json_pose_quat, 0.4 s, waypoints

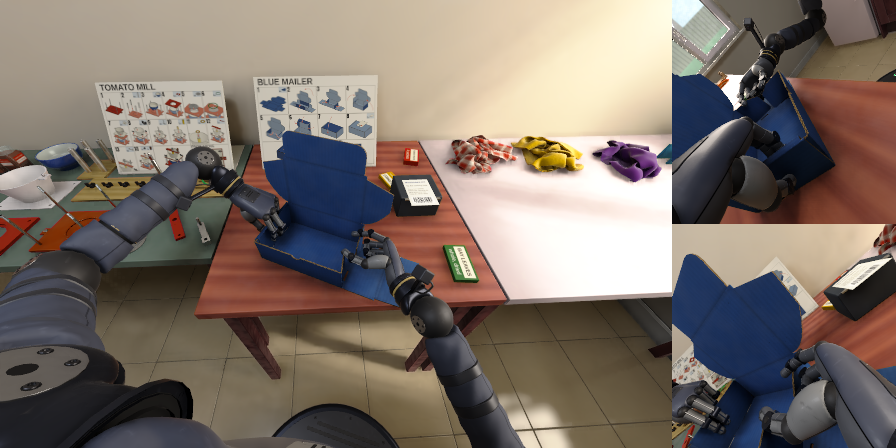R 477 84 69, 13 98 -16, 99 -13 5, 28, tips 24 20 123, 18 82 125, 6 45 66, -10 42 59, -21 40 54. L 479 299 43, 4 -18 -98, 11 98 -17, 9, tips 14 -36 122, 23 -60 125, 6 -61 125, -10 -41 46, -22 -42 51. Base. Camera 119 19 523, 66 19 -72, 28 -96 0
{"right": {"position": [0.477, 0.084, 0.069], "rotation": [0.415, -0.561, -0.513, -0.499], "gripper": 0.028, "thumb": [0.024, 0.020, 0.123], "index": [0.018, 0.082, 0.125], "middle": [0.006, 0.045, 0.066], "ring": [-0.010, 0.042, 0.059], "little": [-0.021, 0.040, 0.054]}, "left": {"position": [0.479, 0.299, 0.043], "rotation": [0.024, 0.053, 0.994, -0.089], "gripper": 0.009, "thumb": [0.014, -0.036, 0.122], "index": [0.023, -0.060, 0.125], "middle": [0.006, -0.061, 0.125], "ring": [-0.010, -0.041, 0.046], "little": [-0.022, -0.042, 0.051]}, "base": [0.000, 0.000, 0.000]}

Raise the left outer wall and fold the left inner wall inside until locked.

{"right": {"position": [0.481, 0.089, 0.067], "rotation": [0.417, -0.570, -0.513, -0.489], "gripper": 0.039, "thumb": [0.016, 0.010, 0.124], "index": [0.016, 0.084, 0.125], "middle": [0.006, 0.044, 0.066]}, "left": {"position": [0.481, 0.299, 0.038], "rotation": [0.015, 0.058, 0.993, -0.104], "gripper": 0.026, "thumb": [0.015, -0.026, 0.124], "index": [0.023, -0.068, 0.125], "middle": [0.006, -0.067, 0.125], "ring": [-0.010, -0.041, 0.062], "little": [-0.022, -0.041, 0.054]}}
